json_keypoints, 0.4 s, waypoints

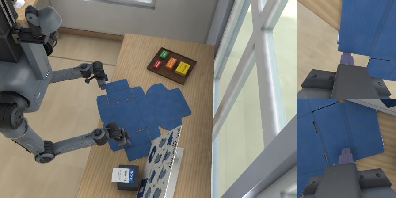R 507 -58 799, 35 12 -93, 32 -95 0, 0. L 275 348 777, 6 3 -100, 39 -92 0, 0. Base. Camera 639 -784 2324, -2 57 -82, 99 10 4
{"right": {"points": [464.9, -73.1, 910.6, 503.8, -48.9, 799.3, 510.3, -67.8, 799.3]}, "left": {"points": [267.1, 344.6, 896.9, 278.7, 338.7, 777.2, 270.9, 357.1, 777.2]}, "base": [0.0, 0.0, 0.000]}

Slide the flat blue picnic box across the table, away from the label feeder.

{"right": {"points": [457.1, -74.3, 895.0, 491.0, -49.5, 781.9, 499.1, -73.2, 781.9]}, "left": {"points": [275.1, 350.9, 898.1, 287.8, 345.5, 778.5, 279.8, 364.4, 778.5]}, "base": [0.0, 0.5, 0.000]}
